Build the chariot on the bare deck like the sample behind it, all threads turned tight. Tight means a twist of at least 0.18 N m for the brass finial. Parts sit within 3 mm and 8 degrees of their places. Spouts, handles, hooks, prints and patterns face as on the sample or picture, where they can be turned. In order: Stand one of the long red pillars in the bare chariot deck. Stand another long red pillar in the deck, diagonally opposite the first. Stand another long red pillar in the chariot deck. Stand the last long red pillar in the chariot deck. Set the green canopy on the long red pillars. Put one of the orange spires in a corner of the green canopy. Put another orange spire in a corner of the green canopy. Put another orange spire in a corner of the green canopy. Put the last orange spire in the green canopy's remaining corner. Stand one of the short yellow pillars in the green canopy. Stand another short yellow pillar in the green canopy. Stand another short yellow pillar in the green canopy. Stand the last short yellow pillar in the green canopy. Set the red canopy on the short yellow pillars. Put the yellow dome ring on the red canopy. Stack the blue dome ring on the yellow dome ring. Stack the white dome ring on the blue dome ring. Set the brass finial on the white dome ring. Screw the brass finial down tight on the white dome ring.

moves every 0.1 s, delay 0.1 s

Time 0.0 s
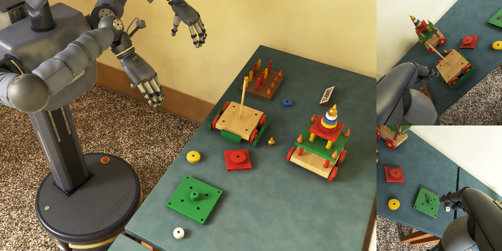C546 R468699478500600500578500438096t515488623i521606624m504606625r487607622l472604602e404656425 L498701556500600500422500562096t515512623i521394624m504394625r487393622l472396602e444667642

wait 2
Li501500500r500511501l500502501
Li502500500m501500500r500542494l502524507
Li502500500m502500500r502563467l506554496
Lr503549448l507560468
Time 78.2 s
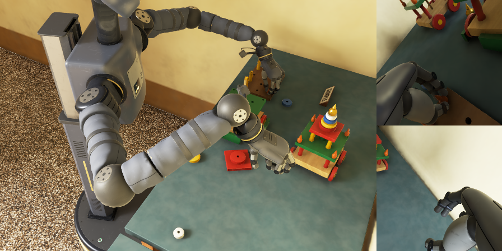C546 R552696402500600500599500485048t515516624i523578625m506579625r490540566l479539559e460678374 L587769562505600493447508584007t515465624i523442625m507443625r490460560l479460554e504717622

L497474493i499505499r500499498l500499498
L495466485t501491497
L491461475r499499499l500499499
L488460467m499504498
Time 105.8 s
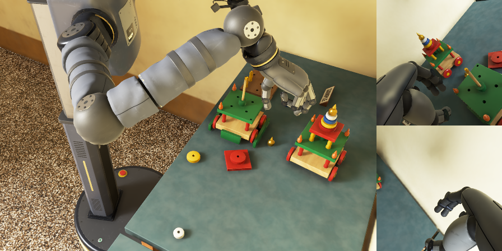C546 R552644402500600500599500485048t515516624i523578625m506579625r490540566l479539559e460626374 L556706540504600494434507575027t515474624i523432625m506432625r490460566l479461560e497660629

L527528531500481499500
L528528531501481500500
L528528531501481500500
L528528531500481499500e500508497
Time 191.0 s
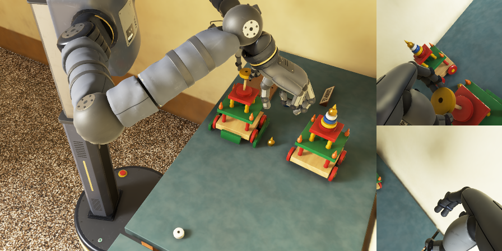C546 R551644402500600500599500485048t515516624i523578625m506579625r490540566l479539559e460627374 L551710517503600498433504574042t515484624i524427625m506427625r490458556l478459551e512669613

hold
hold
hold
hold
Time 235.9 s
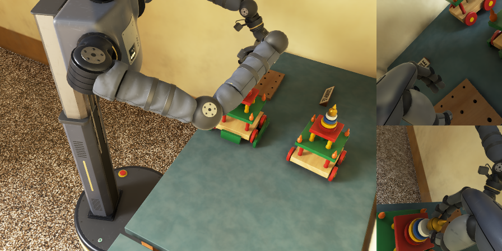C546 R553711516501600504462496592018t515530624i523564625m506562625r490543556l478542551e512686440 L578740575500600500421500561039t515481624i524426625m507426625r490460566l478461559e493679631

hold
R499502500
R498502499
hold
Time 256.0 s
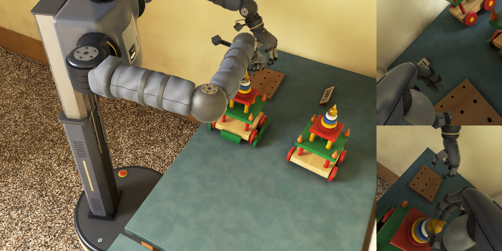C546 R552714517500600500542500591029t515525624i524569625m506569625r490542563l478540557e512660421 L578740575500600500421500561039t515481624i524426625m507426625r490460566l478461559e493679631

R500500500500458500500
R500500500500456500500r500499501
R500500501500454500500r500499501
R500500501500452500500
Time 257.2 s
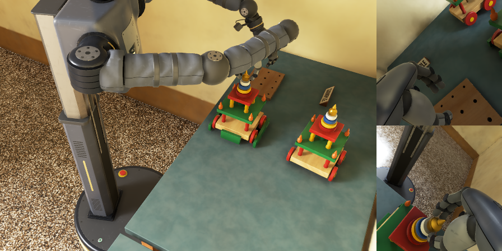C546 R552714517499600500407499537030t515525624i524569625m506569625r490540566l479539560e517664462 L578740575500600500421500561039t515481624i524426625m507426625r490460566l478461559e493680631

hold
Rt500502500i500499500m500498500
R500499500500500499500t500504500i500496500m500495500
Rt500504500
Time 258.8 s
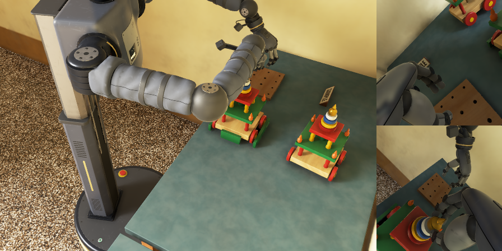C546 R552714516500600500535500594016t514532623i524565625m505561624r490540559l479540554e513659422 L578740575500600500421500561039t515481624i524426625m507426625r490460566l478461559e493680631

R499500502500538500500t504514496i498492498m501496499l500501498e501494503
R500500501499541500500t504513496r500501499
R500500502499544499500t505514495l500501499
R500500502500548499500m500496498r500501499
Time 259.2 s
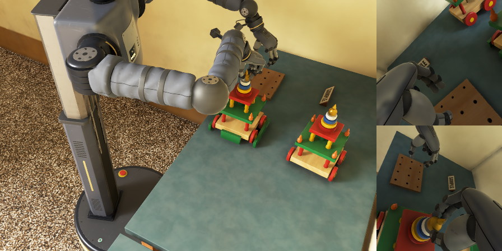C546 R552714516499600500582501558017t514532623i524565625m506562624r490541557l478541551e513655423 L578740575500600500421500561039t515481624i524426625m507426625r490460566l478461559e493680632

R500500502500551499500
R501501502499553500500t504515495i498491497m500495498r499501499e510503545
R501501501499553500500t504517495i498490497
R501500500499553500500t504519494i498489497m500494498e506507549
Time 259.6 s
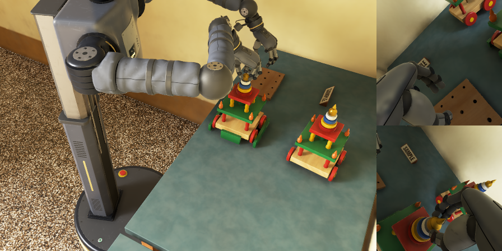C546 R552714517500600501600500496017t515531623i524565625m506561624r490542556l478542551e517655437 L578740575500600500421500561039t515481624i524426625m507426625r490460566l478461559e493680631

R501501500499553500500t504520493r500501500
R502501500499544500500t504519494i498490497m500495498e500503540
R501501499498523500500t504518494i498491497m500496498
Rt504517494
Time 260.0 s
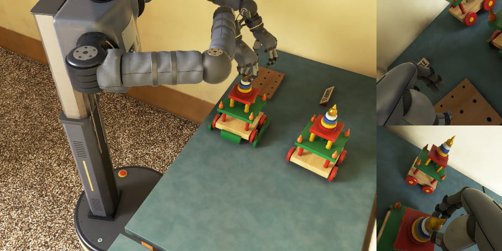C546 R552714517501600501568500427016t515531623i524564625m506561624r490543556l478542551e518658456 L578740575500600500421500561039t515481624i524426625m507426625r490460566l478461559e493679631

hold
hold
hold
hold
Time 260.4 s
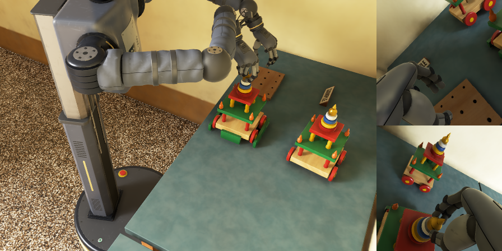C546 R552714517501600500567500426016t514531623i523565625m506561624r490543556l478542551e518658457 L578740575500600500421500561039t515481624i524426625m507426625r490460566l478461559e493679631

Rt502509498i499495499m500498499
Rt500499500i500499500m500499500
Rt500499500i500502500m500502500
Rt501498500i500503500m500503500
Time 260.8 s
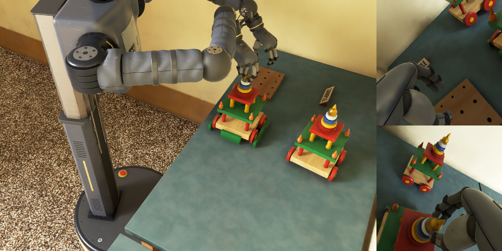C546 R552714517501600500567500426018t514530624i523565625m506561624r490543556l478542551e518658457 L578740575500600500421500561039t515481624i524426625m507426625r490460566l478461559e493679631

Rt501498500i500504500m500504500
Ri500501500
R500500500500500500500
hold
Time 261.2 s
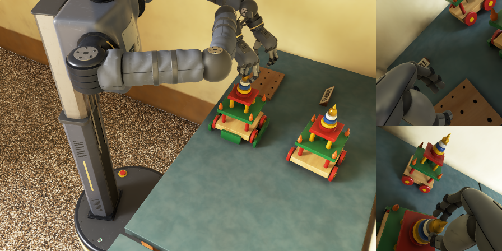C546 R552714517501600500567499426025t514526624i523568625m506565624r490543556l478542551e518658457 L578740575500600500421500561039t515481624i524426625m507426625r490460566l478461559e493679631

R500500500500497500500
R500500500500492500500
R500499500500483500500
R500500499500471501500i500501500m500502500r500499502l500499501
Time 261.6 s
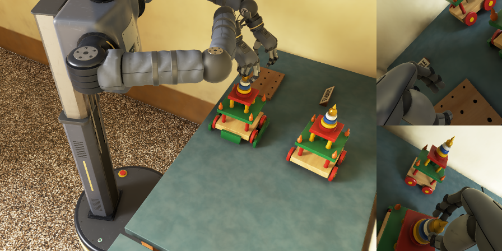C546 R552714517501600500573499432025t514526624i523567625m506565624r490543556l478542551e518658456 L578740575500600500421500561039t515481624i524426625m507426625r490460566l478461559e493679631

R500500499500461500500e500503464
R500499499500453500500t500499500m500502501r500498503l501498502
R500499499500449500500r500500502l501499502
R500500499500448500500r500500502e492498455
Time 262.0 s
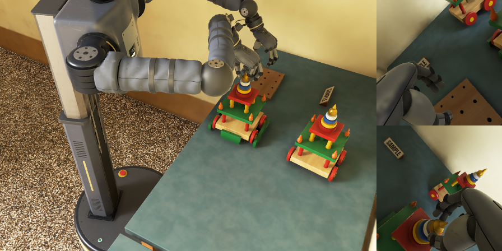C546 R552714517500600499599500487028t515525624i523568625m506568625r490541559l478540553e518658442 L578740575500600500421500561039t515481624i524426625m507426625r490460566l478461559e493680631

R499500499501450500500l500500501
R499500500501453501500l500500501
R500500500501457501500e492499476 Le500500501
R501500500501460500500m500501500r500500502l500500502
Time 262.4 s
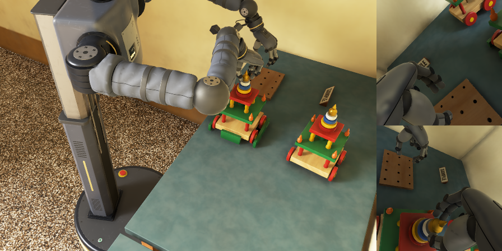C546 R552714517500600499582500557028t515525624i523568625m506568625r490542560l478540554e514657425 L578740575500600500421500561039t515481624i524426625m507426625r490460566l478461559e493679631

R501499500501461500500i500501500r500498503l500500503
R501499500501462500500t500499500m501501500r500498503
R501500500500463500500r500499503
R500500500500461500500l501500502
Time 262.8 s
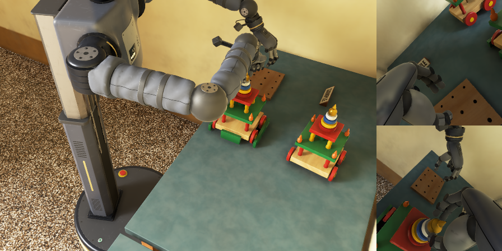C546 R552714517500600500544500590029t515525624i523569625m506569625r490540563l478540557e512659421 L578740575500600500421500561039t515481624i524426625m507426625r490460566l478461559e493679632

R500500500500459500500r500500502
R500500500500457500500
R500500501500454500500l500499501
R500500501500452500500e509502545
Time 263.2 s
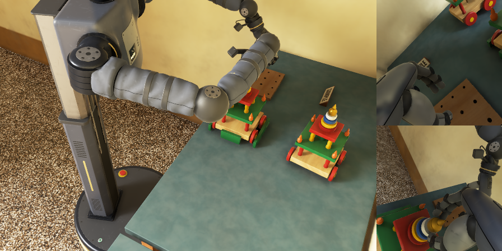C546 R552714516500600500476500597030t515524624i523569625m507569625r490540566l479540559e514667428 L578740575500600500421500561039t515481624i524426625m507426625r490460566l478461559e493679632

R499500500500451499500
R500500500500452499500e506488555
R500500500499456500500
R500499500499473499500
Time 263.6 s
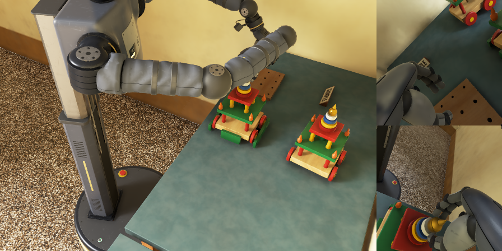C546 R552714517500600501418499558030t515524624i523569625m507569625r490540566l478539560e518666449 L578740575500600500421500561039t515481624i524426625m507426625r490460566l478461559e493679632

hold
hold
R500500497500500500500
R500500499
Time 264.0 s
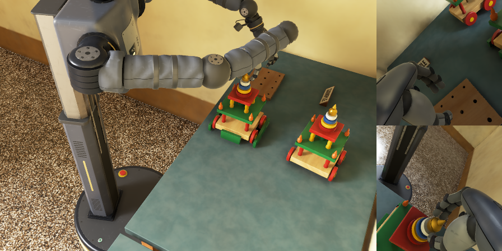C546 R552714517500600500410500544030t515524624i523569625m507569625r490540566l478539560e518664458 L578740575500600500421500561039t515481624i524426625m507426625r490460566l478461559e493679632

hold
Rt500503500i500497500m500496500
R500500500499500500500i500496500
Rt500503500m500495500
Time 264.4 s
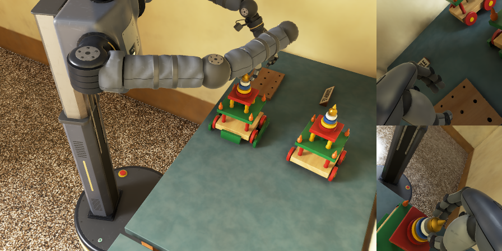C546 R552714517500600500410500544026t515526624i523568625m507567625r490540566l478539560e518664458 L578740575500600500421500561039t515481624i524426625m507426625r490460566l478461559e493679632

Rt500503500i500496500
R500500499500503499500
R500500500500520499500t500503501i500501500m499500500
R501500499500538500500t501512497i499494498m499493497r500501499l501500499e500505453
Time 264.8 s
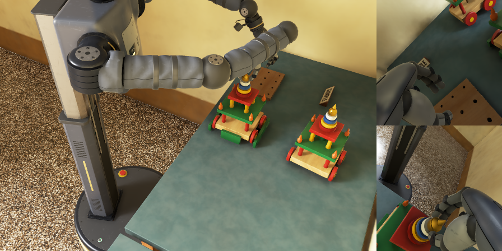C546 R552714517501600499413501549021t515528624i524565625m507564625r490540566l478539560e518664458 L578740575500600500421500561039t515481624i524426625m507426625r490460566l478461559e493679632

R500500498501547500500t503526490i498486495m499487494r500500497l501500497
R499500499501549500500t505531486i498483494m500485493e493501445
R499500499501548500500t506526489i498485495m500488495r500500497l501500497
R498499500501547500500t506524491i498485495m499487495r500500497l501501497e491487459
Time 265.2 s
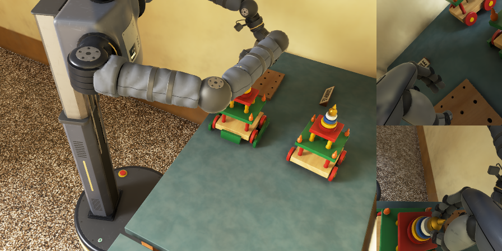C546 R553714516501600499464501593016t513532623i524564625m506561624r490540563l479539557e516666436 L579740575500600500421500561039t515481624i524426625m507426625r490460566l478461559e493679632

R498500500501544500500t506522492i497486496m499488495r500500497
R498500501500541500500t506517494i498489497m500492497r500500497l500500498
R498500501500538500500t506514496i498492498m500496499r500501497l500500498
R498500501500536500500t505509497i498494498m500498499l500500498
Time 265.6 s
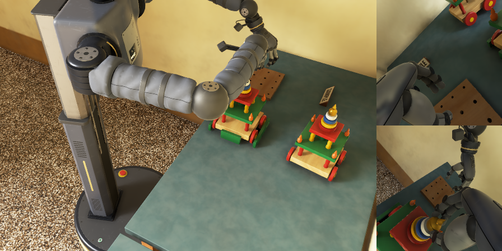C546 R552714516500600499521501598015t513532623i524564625m506559624r490540560l479540554e513659423 L578740575500600500421500561039t515481624i524426625m507426625r490460566l478461559e493679632

R498500502500536500500t505506499i498495499m501500500r500501498l500501498e500490501
R498500502500538500500t505505499i499496499m501500500r499501499
R499501502500541500500t505508498i499494498m500499499r499501499l500501499
R499501502499545499500t505510497m500498499r500502499l500501499
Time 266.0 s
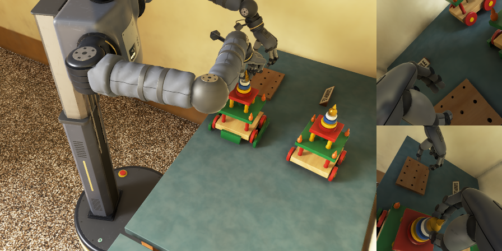C546 R552714516499600500574500567017t514530624i524564625m506560624r490541557l479540552e513653422 L578740575500600500421500561039t515481624i524426625m507426625r490460566l478461559e493679632

R499501503499548499500t505511497i499494498
R500500503500551499500t505514496i499491498m500496499
R500500502500553500500t505517495i498489497m500494498e509502545
R500501502499553500500i498488497e507510548
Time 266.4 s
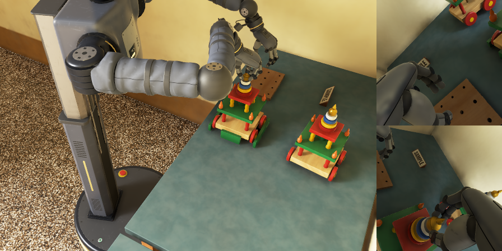C546 R552714516500600501600500500016t515531623i524564625m506559624r490543556l478541551e516653434 L578740575500600500421500561039t515481624i524426625m507426625r490460566l478461559e493679632

R500501501498553499500t504516495i498489497m500496498e505520550
R500501500499554500500t504514496i499492498m500497499e501517547
R501501500499546500500t504512497i499493498m500499500
R501501500499525500500t504511497i499494498
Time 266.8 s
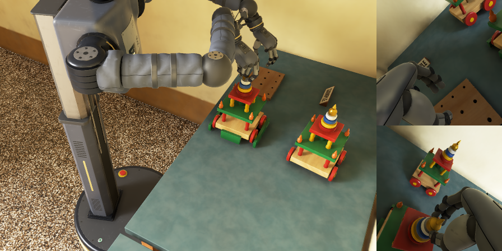C546 R552714517500600501577500436016t514530624i524563625m506559624r490543556l478541551e518659453 L578740575501600500421500561039t515481624i524426625m507426625r490460566l478461559e493679632

Rt504509498m500500501
R501501498499501500500t504508498i499495498
Rt505507499
Rt505507499i499496499m500501500
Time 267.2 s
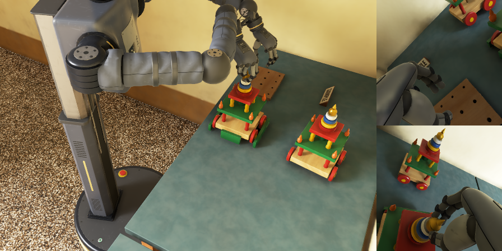C546 R551714517501600500561500421017t514529624i524563625m506559625r490543556l478541551e518661459 L578740575500600500421500561039t515481624i524426625m507426625r490460566l478461559e493679631

hold
R501500500500500500500l500500501
Rt504507498
hold
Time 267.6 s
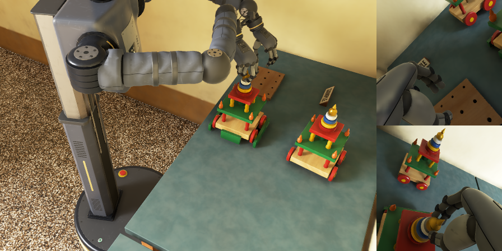C546 R551714517501600500561500421018t515529624i524564625m506560625r490543556l478541551e518661459 L578740575500600500421500561039t515481624i524426625m507426625r490460566l478461559e493679631

hold
Rt502504499i499497499
Rt500501500i500499500
Rt500499500i500501500m500501500
Rt501498500i500503500m500503500
Rt501497500i500504500m500504500
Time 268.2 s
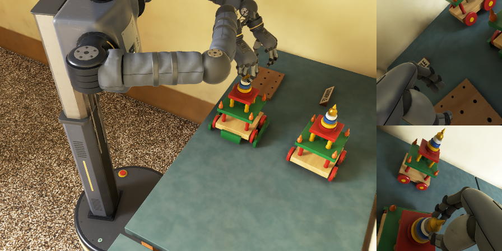C546 R552714517501600500561500421020t514527624i524565625m506561625r490543556l478541551e518661459 L578740575500600500421500561039t515481624i524426625m507426625r490460566l478461559e493679631

Rt501496500i500504500m500504500
Ri500502500m500503500
Rt500499500
R499500500500498500500m500503500r500499502l500500502
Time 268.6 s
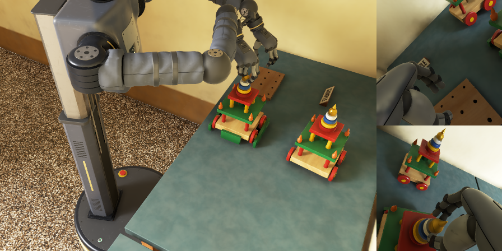C546 R552714517501600500561500421029t515524624i524569625m506566625r490543556l478541551e518661459 L578740575500600500421500561039t515481624i524426625m507426625r490460566l478461559e493679631

R500500500499493500500m500503500r500498506l500500503
R502500499499485500500r500500505l500499503
R501500499500474500500r500499502l501498505
R500501499500463501500r500500502
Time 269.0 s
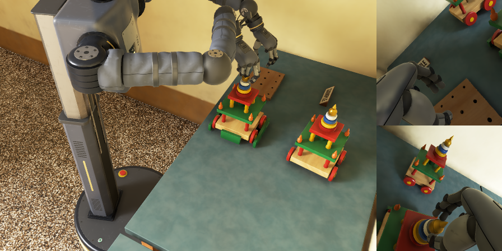C546 R552714517501600499573499432030t515524624i524569625m506569625r490542561l478541555e518660457 L578740575500600500421500561039t515481624i524426625m507426625r490460566l478461559e493679631

R500500499500455501500i500501500l501499503e499499459 Le500500500
R499499499501451500500r500500502l500500502
R499500499501449500500r499500502
R500500499500450500500l500500501
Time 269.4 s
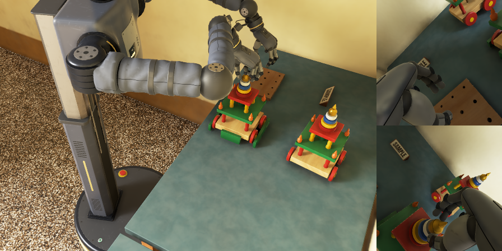C546 R552714517500600500600500494030t515524624i524569625m506569625r490541564l479539559e517659440 L578740575500600500421500561039t515481624i524426625m507426625r490460566l478461559e493679631

R500500500500452500500r500500502
R500499500501454500500
R500499500501458501500r500499501e493499479
R500500500501461501500
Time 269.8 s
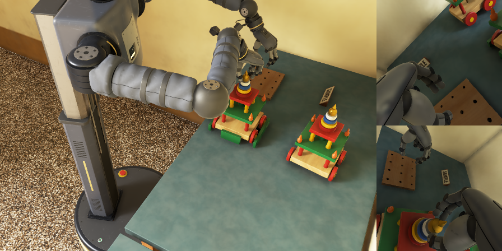C546 R552714516501600499579500561031t515524624i524570625m506569625r490541566l478539560e514659424 L578740575500600500421500561039t515481624i524426625m507426625r490460566l478461559e493679631

R501500500501462500500
R501499500500463500500
R501500500500462500500
R500500500500460500500
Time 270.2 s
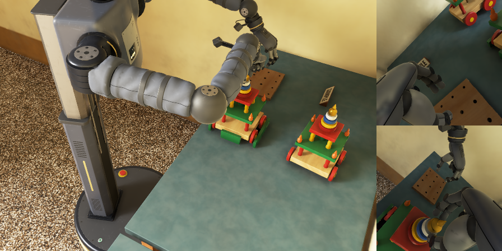C546 R552714516500600499541501591031t515524624i524570625m506569625r490540566l478539560e512661421 L578740575500600500421500561039t515481624i524426625m507426625r490460566l478461559e493679631

R500500500500458500500
R500500501500456500500
R500500501500454500500
R500500500500453500500e509499545
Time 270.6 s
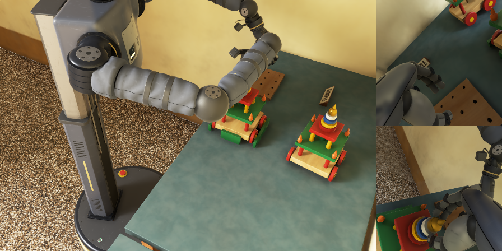C546 R552714516500600499472501596031t515524624i524570625m506569625r490540566l478539560e515668430 L578740575500600500421500561039t515481624i524426625m507426625r490460566l478461559e493679631

R499500500500452500500e508491551
R500500500500455499500
R500500500500471499500
R500500500499489500500
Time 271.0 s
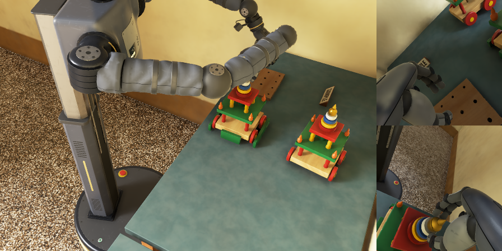C546 R552714517500600501418500558031t515524624i524570625m506569625r490540566l478539560e518667450 L578740575500600500421500561039t515481624i524426625m507426625r490460566l478461559e493679631

R500500498
hold
hold
hold
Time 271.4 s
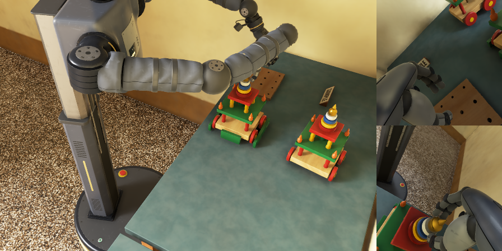C546 R552714516500600500416500554031t515524624i524570625m506569625r490540566l478539560e518666454 L578740575500600500421500561039t515481624i524426625m507426625r490460566l478461559e493679631

Rt500504500i500495500m500495500
R500499500
Rt500504500i500495500m500495500
Rt500504500i500497500
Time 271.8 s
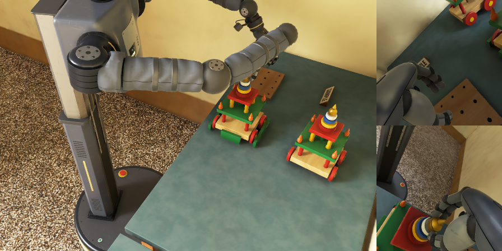C546 R552714517500600500416500554023t515527624i524566625m506565625r490540566l478539560e518666454 L578740575500600500421500561039t515481624i524426625m507426625r490460566l478461559e493679631

Rt501506499i499496499m500497499
Rt502518494i498491497m500492496r500500497l501500497
Rt503528489i498485495m500487494
Rt502524490i498487495m500489495r500500497
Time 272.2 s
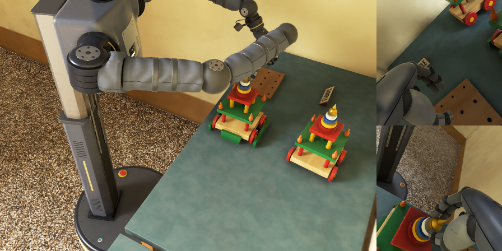C546 R552714517500600500416500554018t516531624i524564625m506563624r490540564l479539558e518666454 L578740575500600500421500561039t515481624i524426625m507426625r490460566l478461559e493679631

Rt502524491i498486495m499488495r500500497l501500497
Rt502522492i498487496m499489496
R499500500500509499500t501520493r500500497e501498487
R500500500500529499500t501519494i498489497m500491497r500501497l500500498
